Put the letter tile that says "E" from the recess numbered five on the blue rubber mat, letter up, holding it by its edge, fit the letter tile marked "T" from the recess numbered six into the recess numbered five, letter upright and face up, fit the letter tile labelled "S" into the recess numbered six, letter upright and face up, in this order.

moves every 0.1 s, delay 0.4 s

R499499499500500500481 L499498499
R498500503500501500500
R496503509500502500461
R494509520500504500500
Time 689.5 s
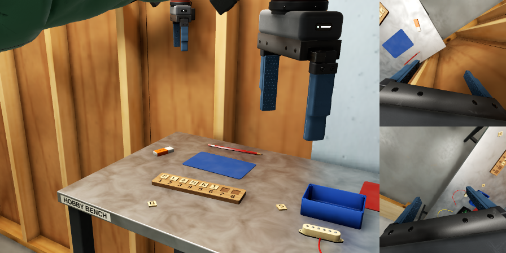C518 R530535358500600500478500597110e444500266 L492536555500600500478500597110e368500580

R491515532500506500480
R489521542500508500500e518497526
R488523546500509500481e519496529
R487524549500509500500e520497531 L498499500
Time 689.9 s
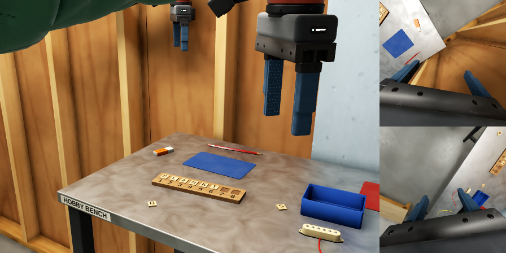C518 R529536361500600500480500598071e445500267 L492535555500600500478500597110e368500580

R486526550501509500500e522499534
R487527549501509499500e522500535 L498498499
R487526547501509499500e522501537
R487526547500509500500e522502539
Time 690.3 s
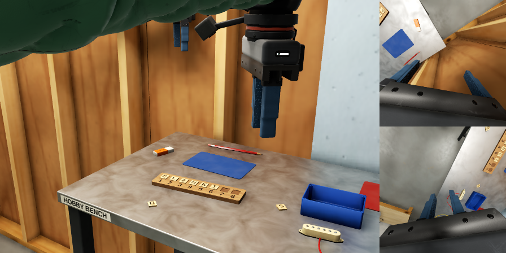C518 R525545378500600499491501600032e450498274 L492536555500600500478500597110e369500580

R487528548500509500500e522504541 L499498498
R488529548501509500500e522505542
R488529547501509500500e521506543
R488529545501509500500e520507544
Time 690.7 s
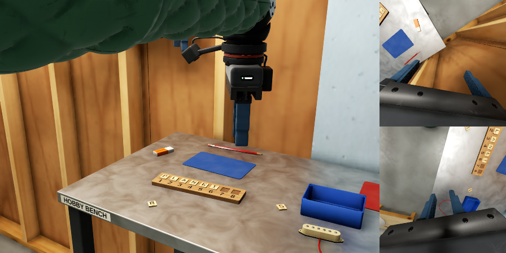C518 R520557399500600500504500600032e457497286 L492536555500600500478500597110e368500580

R487530546501509500500e519509546
R488531544501509500500e518511546
R488533544500509500500e518513548
R489534542500509499500e517515547
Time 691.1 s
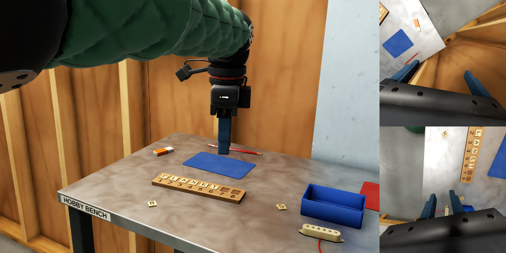C518 R515569420500600499518501598032e464497302 L492536555500600500478500597110e368500580

R489536539501509499500e516517545
R491534532501509500500e513518539
R493532524501507500500e511518533
R496524514501505500500
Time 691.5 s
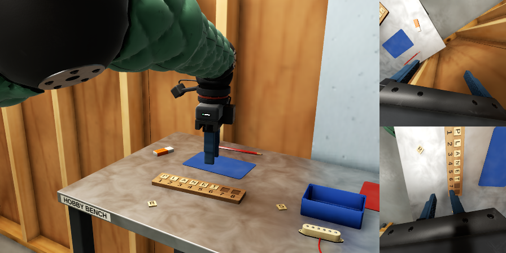C518 R511583439499600499530501595032e470499319 L492536555500600500478500597110e368500580

R497515505
R499508500500501499500
hold
hold
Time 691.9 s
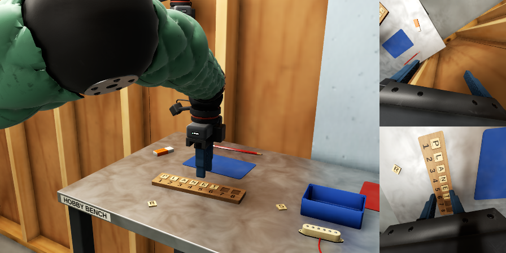C518 R508597451500600500541501591032e475504333 L492536555500600500478500597110e368500580

R499498499
hold
hold
hold
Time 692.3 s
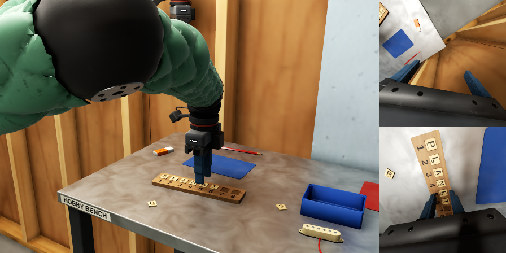C518 R508601452500600500542500591032e476506336 L492535555500600500478500597110e368500580

R499497498
R499497497 L499498499
hold
hold
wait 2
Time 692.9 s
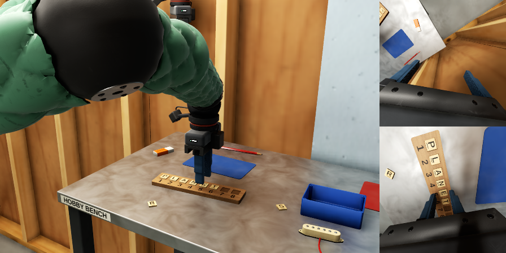C518 R507601452500600500542500591032e476505335 L492536555500600500478500597110e368500580

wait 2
R500502500
R500506501
R500508501
R500507500
R500505499
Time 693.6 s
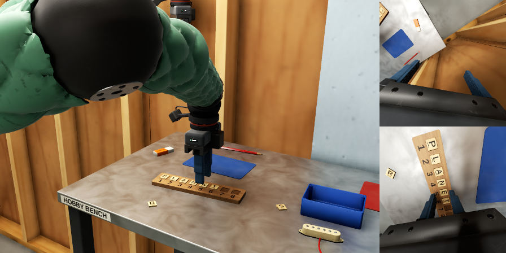C518 R507601452500600500542500591032e476505335 L492536555500600500478500597110e368500580

R499503498
hold
R499500499
R499499499500500500468
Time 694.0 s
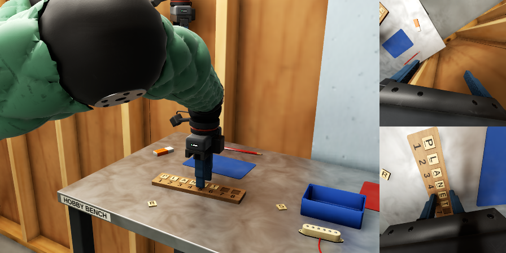C518 R508604453500600500542500591032e476507336 L492536555500600500478500597110e368500580

hold
hold
L499498498
hold
hold
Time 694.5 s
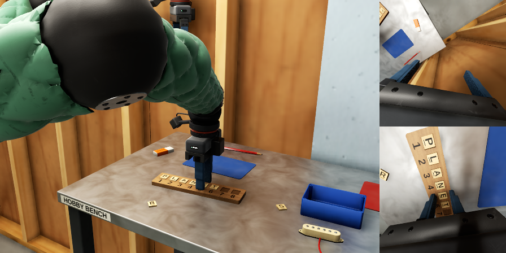C518 R508605453500600499542500591032e477508336 L492536555500600500478500597110e368500580

hold
R500495499
R500492500
R500488502
R501487506
R506485519
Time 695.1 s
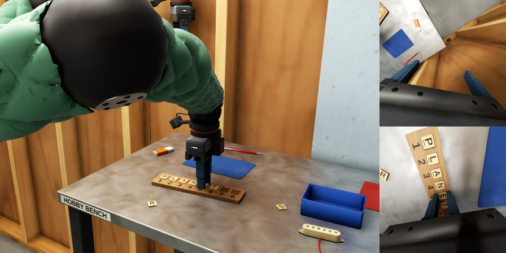C518 R508605453500600499542500591019e477508336 L492536555500600500478500597110e368500580

R510486533e504506539
R513490543e504510550
R515496549e504515556 L499499499
R516503549e503521557
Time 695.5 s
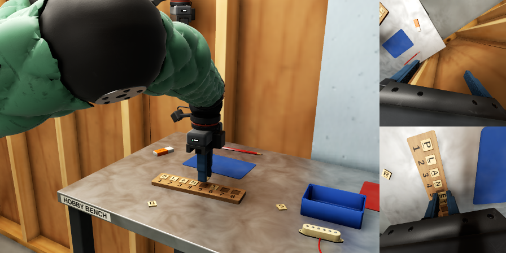C518 R509601455500600499542500591019e476507337 L492536555500600500478500597110e368500580

R515507545e502524555 L499497498
R512512536e502528546
R508514526e501525537
R504514514e501521525
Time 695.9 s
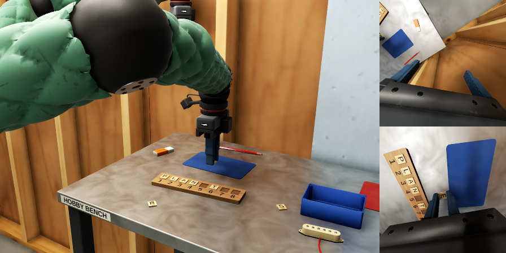C518 R515598473500600499542501591019e477508354 L492536555500600500478500597110e368500580

R502510505e502517516 L499498498
R500506501e502514511
R499503499e501511509
hold
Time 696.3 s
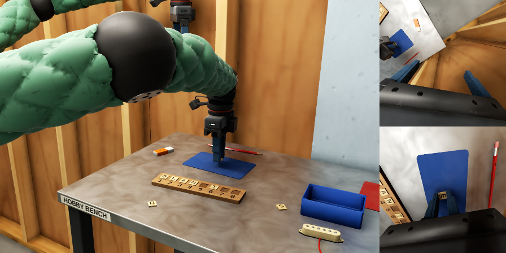C518 R520604487500600499542501591019e477515370 L492536555500600500478500597110e368499580

R499499499
hold
L499498498
R499498498501500500513
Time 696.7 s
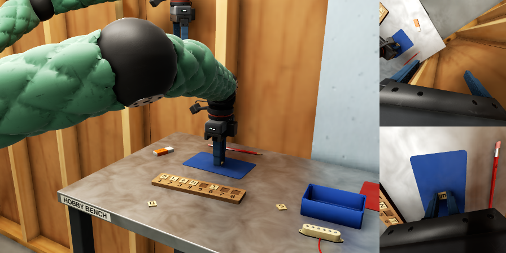C518 R520607489500600500542500591019e478517373 L492536555500600500478500597110e368499580

hold
hold
hold
hold
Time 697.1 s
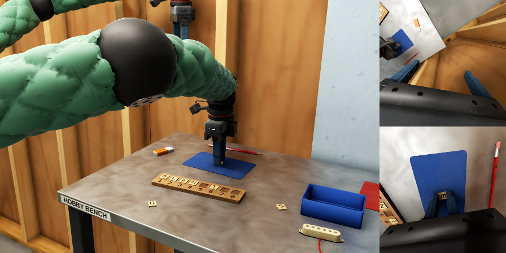C518 R520607489500600500542500591019e478517373 L492536555500600500478500597110e369499580

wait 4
R499498500
hold
hold
hold
R499495498
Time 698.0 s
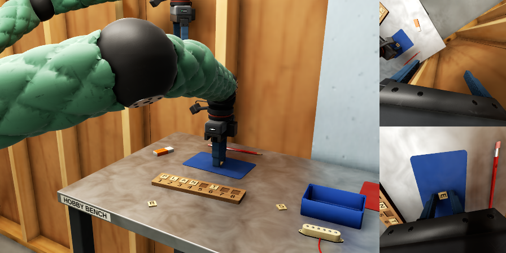C518 R520607488500600500542500591032e478517372 L492536555500600500478500597110e369499580

R499491498
R499487496
R498485492
R496483479
R494482465
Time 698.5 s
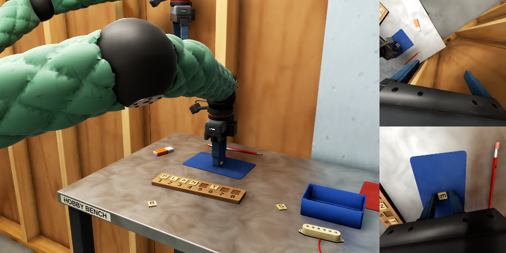C518 R520606489500600500542500591032e478517372 L492536555500600500478500597110e368499580

R494485453e502490464
R492490447e501492459
R491496445e501496457
R492502448e501502460
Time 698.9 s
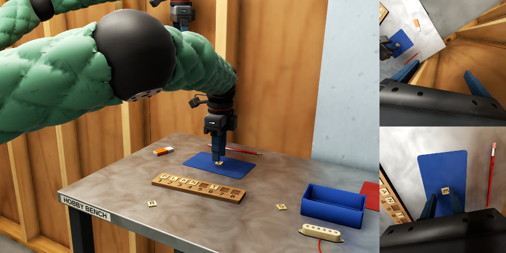C518 R519601485500600500542500591032e477514368 L492536555500600500478500597110e369499580

R494507457e501504469
R495511466
R496511479
R497510489
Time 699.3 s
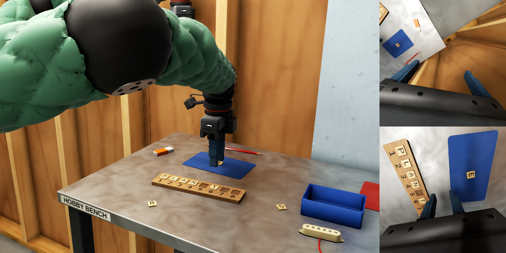C518 R516597465501600501542499591032e477507347 L492536555500600500478500597110e368500580

R498505496 L498498499
hold
hold
hold
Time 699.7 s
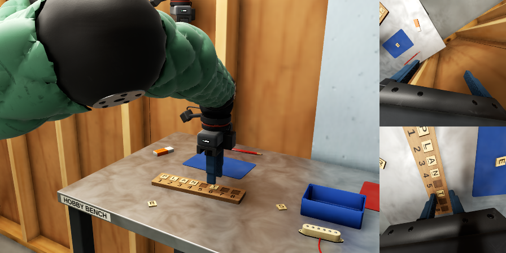C518 R514601451500600500542499591032e476507335 L492536555500600500478500597110e368500580

L499498498
R499499499
hold
L499498499
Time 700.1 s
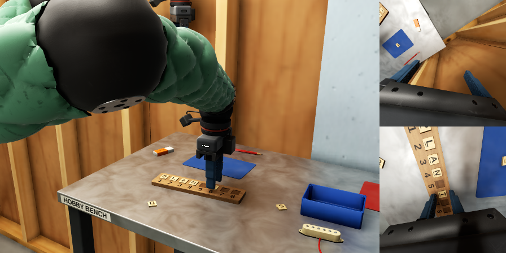C518 R514603450500600500542500591032e476508334 L492536555500600500478500597110e368500580

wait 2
R500500498
R500502498
R500503498500501500500
R499503498
hold
R499500499
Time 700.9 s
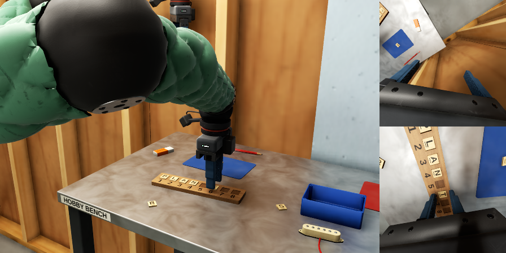C518 R514603450500600500542500591032e477508334 L492536555500600500478500597110e368500580

hold
R499499499500500500468
hold
hold
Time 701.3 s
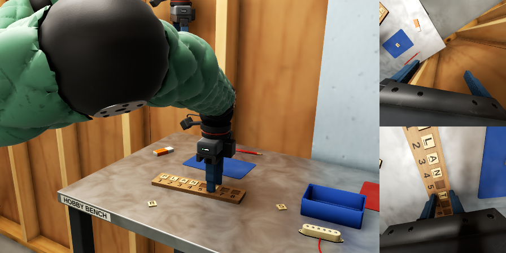C518 R514605449500600500543500590032e477509334 L492536555500600500478500597110e368500580

hold
hold
hold
R499495499
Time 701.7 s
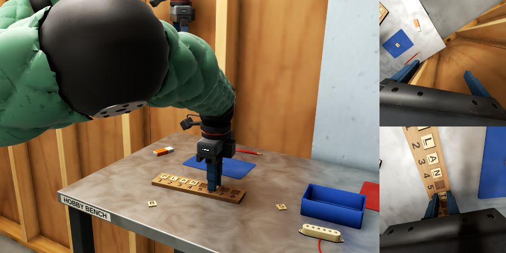C518 R514605449500600500543500590019e477509334 L492536555500600500478500597110e368500580

R499492499
R497491500
R493493502500499500500
R487497504
R484500506
R488502505
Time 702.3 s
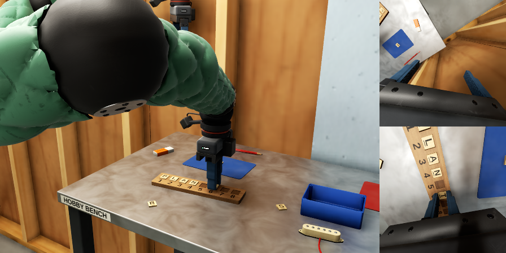C518 R514604450500600500543500590019e477509334 L492536555500600500478500597110e368500580

R492502502
R496501500
hold
hold
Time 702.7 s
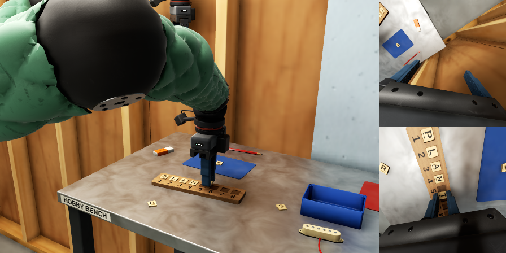C518 R510603451500600500542500591019e476508335 L492536555500600500478500597110e368500580

hold
hold
hold
hold
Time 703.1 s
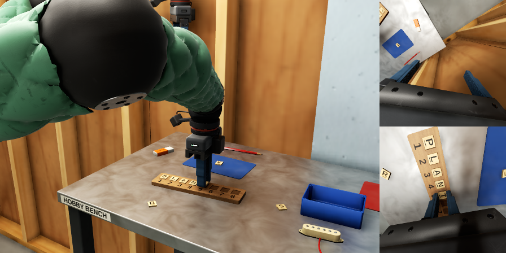C518 R508604452500600500542500591019e477508336 L492536555500600500478500597110e368500580

R500500498
R499501498
R499502498
R499501499
R499501499
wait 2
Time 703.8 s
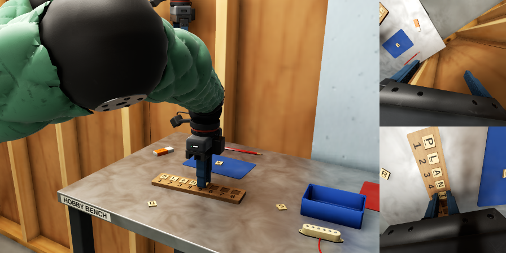C518 R508604452500600500542500591019e477508335 L492536555500600500478500597110e368500580

hold
R500498499500500500513
hold
R499498499
hold
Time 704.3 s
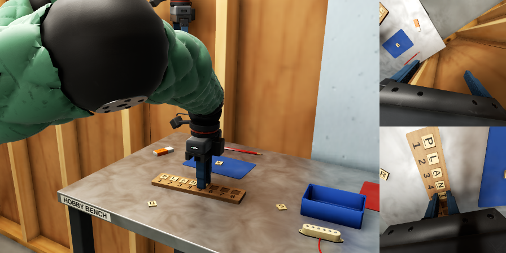C518 R508605452500600500542500591019e477508336 L492536555500600500478500597110e368500580

hold
hold
hold
hold
R499495499
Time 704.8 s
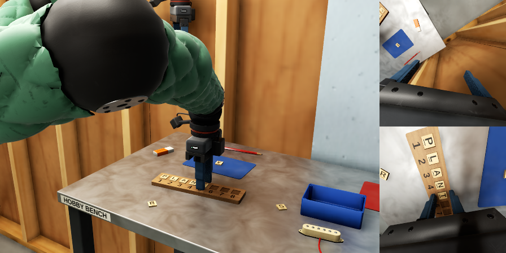C518 R508605452500600500542500591032e477508336 L492536555500600500478500597110e368500580

R500491499500499500500e501501507
R501487498500497500500e500499505
R505485496500495500500
R516483490500491500500
R529481484500487500500
R539485478500485500500
R543490476500484500500e505516495
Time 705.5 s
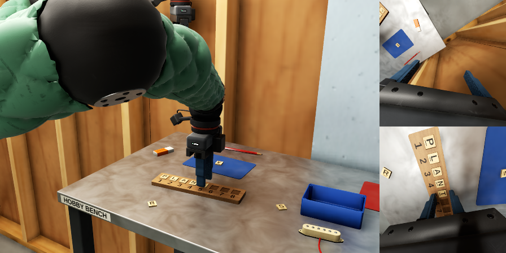C518 R508602452500600500540500591032e476507336 L492536555500600500478500597110e368500580

R546496475500484500500e506518497
R547499475500483500500e507521499
R544506476500483499500e508524502
R542511477500484499500e508526505
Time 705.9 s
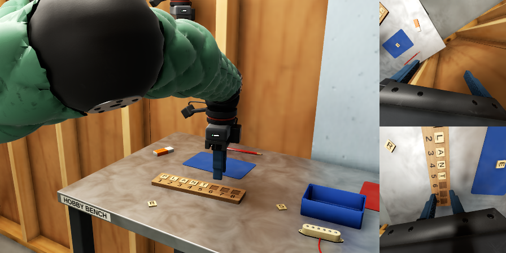C518 R519596447500600500525500597032e476508331 L492536555500600500478500597110e368500580

R535516481500486499500e508525507
R525519486500488500500e508525509
R513516491500493500500e506519509
R504511496500497499500
